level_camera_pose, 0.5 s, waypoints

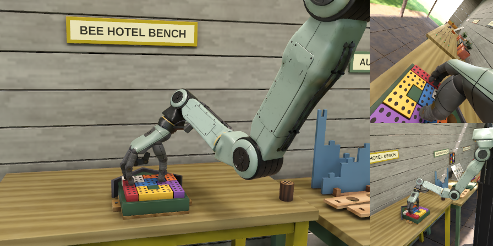R -112 373 1096, 0 100 4, -97 1 -25, 73, tips 19 10 149, 31 103 150, 9 101 150, -13 48 78. Base. Camera 460, 0 18 98, 100 -2 0
R472593524500600504403501475073t500500500i500500500m500500500r500500500 B500500500

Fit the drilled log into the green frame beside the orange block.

R480590525501600501401501486062t501505500i500495500m500495500r500500501
